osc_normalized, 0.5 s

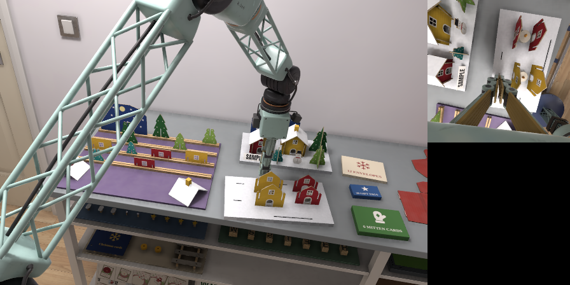R 747 -431 76, 0 0 -100, -99 -14 0, 2. Camera -255 -398 857, 81 12 -57, 18 -98 5

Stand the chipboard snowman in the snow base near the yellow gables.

[-0.001, 0.000, -0.028, 0.000, 0.000, 0.000, 1.00]
